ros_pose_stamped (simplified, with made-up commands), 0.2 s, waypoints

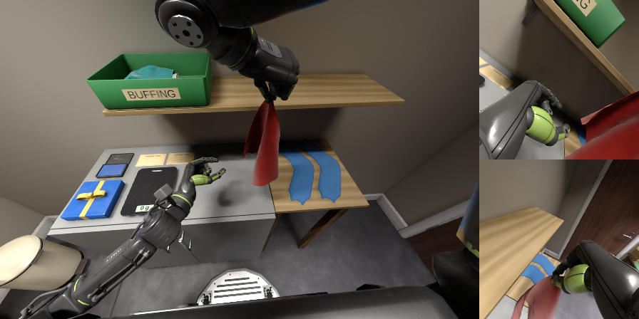R 437 -105 1208, 32 -18 -93, 7 -97 21, 0, tips 15 40 125, 17 50 125, 6 45 63, -10 43 56, -22 42 51. L 421 36 995, 47 -87 -16, -88 -47 -3, 18, tips 15 -24 124, 15 -70 126, 6 -43 75, -10 -40 66, -21 -39 60. Base. Camera 100 -5 1379, 67 -5 -74, -8 -100 0
right_pose: {position: {x: 0.4369, y: -0.1049, z: 1.2076}, orientation: {x: 0.981, y: 0.050, z: 0.160, w: 0.101}}
right_gripper: {position: 0.0000}
right_thumb: {thumb_x: 0.0147, thumb_y: 0.0396, thumb_z: 0.1251}
right_index: {index_x: 0.0168, index_y: 0.0504, index_z: 0.1253}
right_middle: {middle_x: 0.0064, middle_y: 0.0451, middle_z: 0.0626}
right_ring: {ring_x: -0.0101, ring_y: 0.0433, ring_z: 0.0558}
right_little: {little_x: -0.0218, little_y: 0.0419, little_z: 0.0509}
left_pose: {position: {x: 0.4211, y: 0.0363, z: 0.9951}, orientation: {x: 0.646, y: -0.401, z: 0.562, w: 0.325}}
left_gripper: {position: 0.0183}
left_thumb: {thumb_x: 0.0152, thumb_y: -0.0236, thumb_z: 0.1239}
left_index: {index_x: 0.0150, index_y: -0.0704, index_z: 0.1258}
left_middle: {middle_x: 0.0064, middle_y: -0.0434, middle_z: 0.0747}
left_ring: {ring_x: -0.0098, ring_y: -0.0401, ring_z: 0.0663}
left_little: {little_x: -0.0213, little_y: -0.0389, little_z: 0.0596}
base: {forward: 0.0000, left: 0.0000, turn_left: 0.000}

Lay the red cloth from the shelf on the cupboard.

right_pose: {position: {x: 0.4384, y: -0.1077, z: 1.2060}, orientation: {x: 0.982, y: -0.013, z: 0.153, w: 0.111}}
right_gripper: {position: 0.0001}
right_thumb: {thumb_x: 0.0165, thumb_y: 0.0547, thumb_z: 0.1197}
right_index: {index_x: 0.0193, index_y: 0.0379, index_z: 0.1206}
right_middle: {middle_x: 0.0064, middle_y: 0.0448, middle_z: 0.0632}
right_ring: {ring_x: -0.0102, ring_y: 0.0436, ring_z: 0.0556}
right_little: {little_x: -0.0213, little_y: 0.0412, little_z: 0.0511}
left_pose: {position: {x: 0.4210, y: 0.0274, z: 0.9924}, orientation: {x: 0.651, y: -0.383, z: 0.573, w: 0.319}}
left_gripper: {position: 0.0181}
left_thumb: {thumb_x: 0.0152, thumb_y: -0.0235, thumb_z: 0.1239}
left_index: {index_x: 0.0150, index_y: -0.0689, index_z: 0.1253}
left_middle: {middle_x: 0.0068, middle_y: -0.0433, middle_z: 0.0740}
left_ring: {ring_x: -0.0099, ring_y: -0.0401, ring_z: 0.0659}
left_little: {little_x: -0.0211, little_y: -0.0389, little_z: 0.0597}
base: {forward: 0.0000, left: 0.0001, turn_left: 0.000}
